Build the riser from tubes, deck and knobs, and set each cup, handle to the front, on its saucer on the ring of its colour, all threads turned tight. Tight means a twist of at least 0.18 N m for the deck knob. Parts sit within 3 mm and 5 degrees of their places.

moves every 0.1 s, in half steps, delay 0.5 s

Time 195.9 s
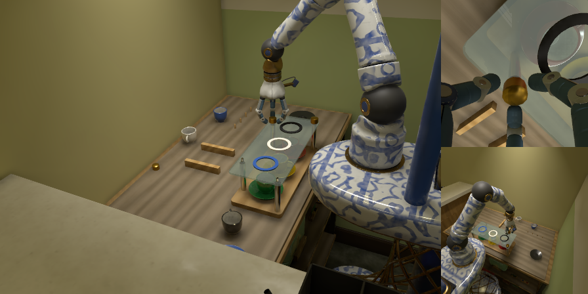C532 R535662561500600501507501400030t500478647i519511647m479512647e584544527

hold
hold
R498496500
hold
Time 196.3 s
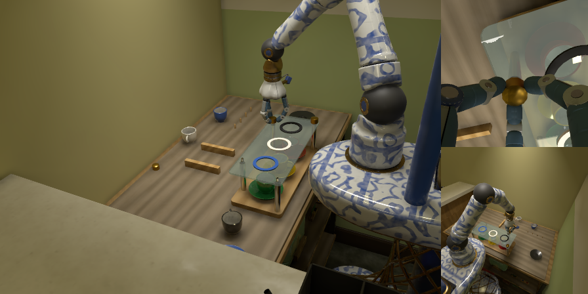C532 R535662561500600501527501404021t500481645i516510646m484509645e585544527

Rt500508496i487491493
Rt500510496i485490492m512494494
Rt500511495i483489491m514493493
R498496500500524500500t500512495i483489490m515492492
R498496500500570500500t500512494
R500496500500602500500
R500496500500612500500
R500496500500612500500
R500496500500614500500i482491490m512491492
R500496500500614500500
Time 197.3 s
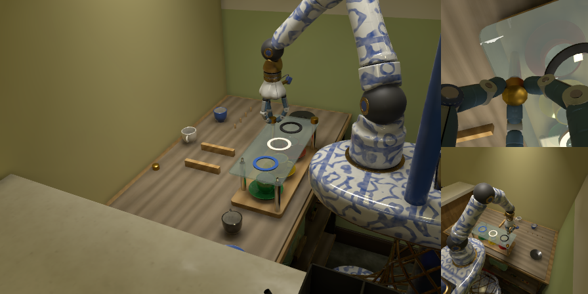C532 R535662561500600501513500401021t500482645i517509646m486509645e583544526

R500496500500612500500
R500496498500612500500
R500496498500612500500
R500496500500612500500
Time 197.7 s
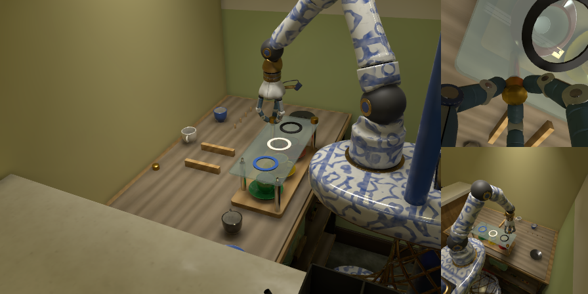C532 R535662561500600500435501424021t500481646i517509646m486509645e578543522

R500496500500612498500
R500496498500612498500
R498498498500614500500
R498496498500614500500
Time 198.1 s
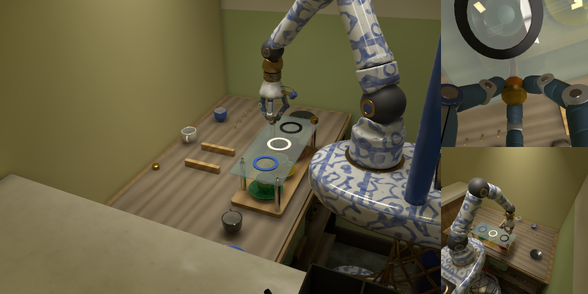C532 R535662561500600500400500499021t500481646i516509646m485509645e574542518

R500496500500612500500
R498498500500612500500
R498496500500612500500
R498496500500612500500i485491492m514491492e486500486
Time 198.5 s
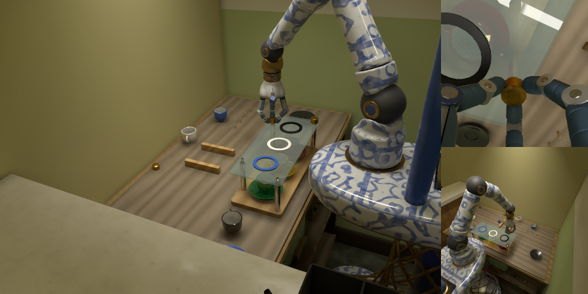C532 R535662561501600500433500574021t500481646i516509646m485509645e570542515

R498496498500612500500
R498496500500612498500
R498498500500612498500
R498498500500614500500
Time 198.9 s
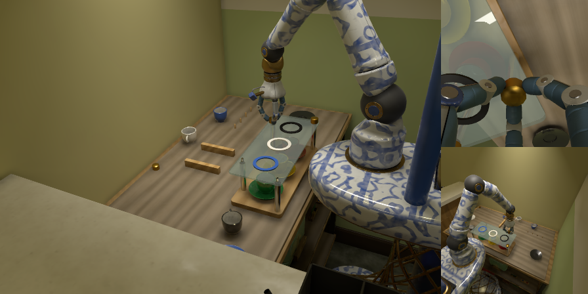C532 R535662561500600500512500599020t500481645i515509645m484509645e565542512

R498496500502614500500i485490491m515489491
R498496500502612500500t500506497i492495496m508494496
R498498500500612500500t500500499i499500500m500499500
R498498500500586500500t500499500i501500500m499500500
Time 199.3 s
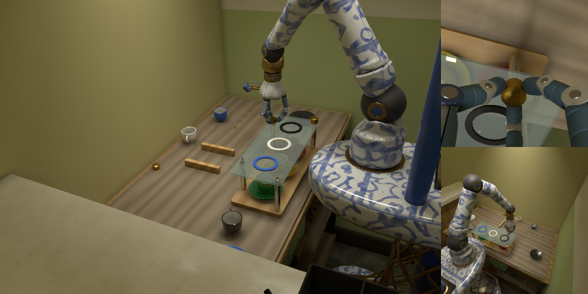C532 R535662561501600500582500557021t500481645i515509646m484509645e561543508

R498498500500542500500t500498500i501500500m498500500
Rt500498500i501501499m498500499
Rt500498500
hold
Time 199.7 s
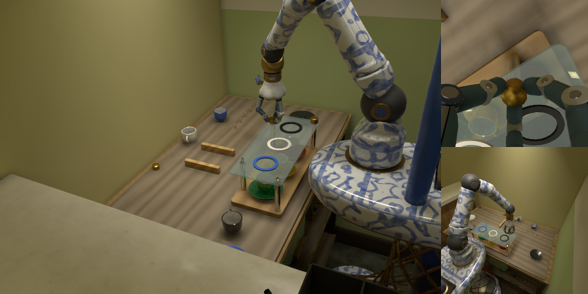C532 R535662560500600501597500476021t500481645i516510646m484510645e556544504

R502500500500500500500
hold
R504502500
hold
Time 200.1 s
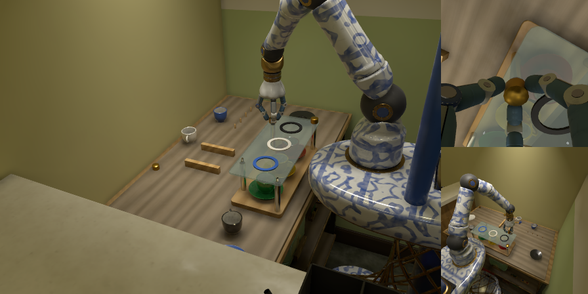C532 R535662561500600500586500449027t500479645i519511646m481511645e555545503

hold
Rt500498501i502501501m499501501
Ri503501501m498501501
R500498500500492500500t500495501i505502501m496502501
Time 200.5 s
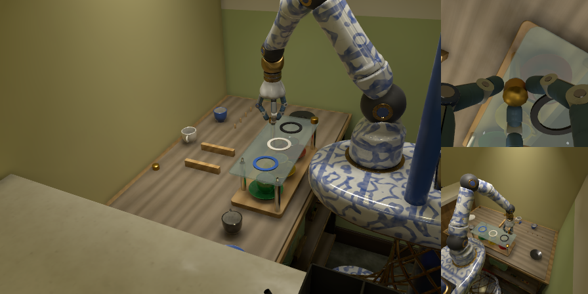C532 R535662561500600501586500449027t500479645i518512646m481511645e555545503

R500500500500452500500m497502501
R500500500500410500500
R500498500500392500500
R500498500500388500500
R500500500500386500500m499500500
R500500500500386500500
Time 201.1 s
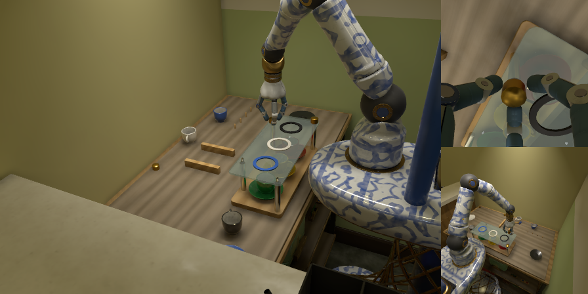C532 R535662560500600500589500455033t500475646i521513647m479512646e556544504

R500500500500388500500
R500498500500388500500
R500498500500386500500
R500500500500388500500
